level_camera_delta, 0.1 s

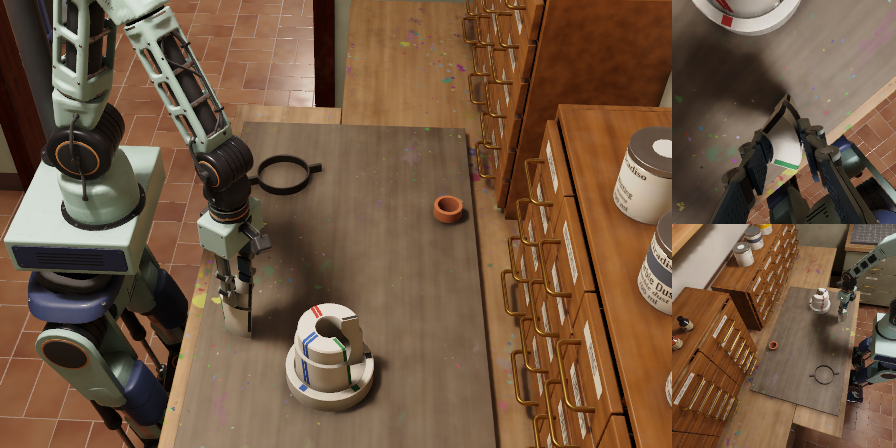R -170 1073 949, -1 100 0, -53 0 -84, 33. Base. Camera 1204, 0 70 72, 100 0 0

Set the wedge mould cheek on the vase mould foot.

R502488499500500500468 B500500500
